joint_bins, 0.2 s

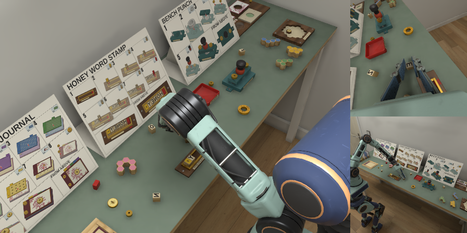R joints -9 47 -35 108 136 -35 124, 442 -346 42, -13 -73 -67, -98 18 -1, 23. Torso joints 336. Base. Camera -57 591 1175, 40 -57 -72, -82 -58 1

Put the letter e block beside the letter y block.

128 128 128 128 128 128 128 24 128 128 128 128
